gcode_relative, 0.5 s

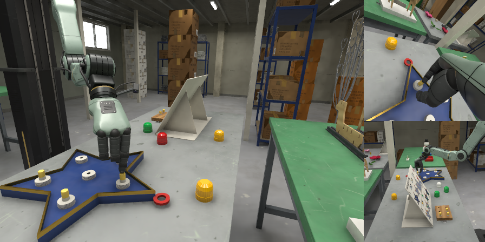R 555 -478 80, 0 0 -100, 58 -81 0, 15, tips 20 33 148, 20 81 151, 8 52 89, -14 48 80. Base. Camera 778 -913 330, -14 95 -28, 99 15 3

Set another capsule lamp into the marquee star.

G91 G1 X-0.6 Y6.2 Z7.2 A0.0 B0.0 C0.0 S14.3
M100 (index) 0.2 -2.7 -1.1
